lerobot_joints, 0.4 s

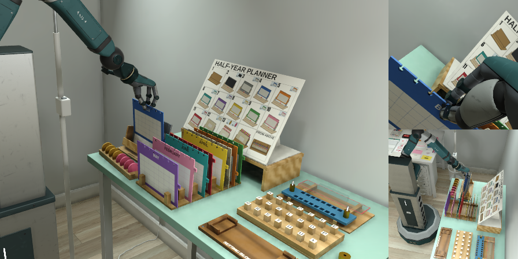R joints 89 23 117 -5 2, 84 -570 205, 3 -16 -99, -2 -99 16, 0, tips 15 40 124, 21 51 126, 1 51 124. Torso joints 674. Base. Camera -1023 163 603, 71 -62 -34, -64 -76 5
{"j1.pos": 89.3, "j2.pos": 22.5, "j3.pos": 116.6, "j4.pos": -5.1, "j5.pos": 2.5, "grip.pos": 0, "thumb_x.pos": 15.1, "thumb_y.pos": 40.3, "thumb_z.pos": 124.0, "index_x.pos": 21.2, "index_y.pos": 51.2, "index_z.pos": 125.5, "middle_x.pos": 1.3, "middle_y.pos": 51.3, "middle_z.pos": 124.2, "t1.pos": 673.9, "forward.pos": 0.0, "left.pos": 0.0, "turn_left.pos": 0.0}

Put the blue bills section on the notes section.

{"j1.pos": 89.1, "j2.pos": 24.5, "j3.pos": 117.4, "j4.pos": -8.1, "j5.pos": 2.6, "grip.pos": 0, "thumb_x.pos": 21.6, "thumb_y.pos": 76.3, "thumb_z.pos": 104.0, "index_x.pos": 18.3, "index_y.pos": 26.5, "index_z.pos": 111.7, "middle_x.pos": 4.5, "middle_y.pos": 40.4, "middle_z.pos": 117.6, "t1.pos": 674.0, "forward.pos": 0.2, "left.pos": 0.0, "turn_left.pos": 0.0}
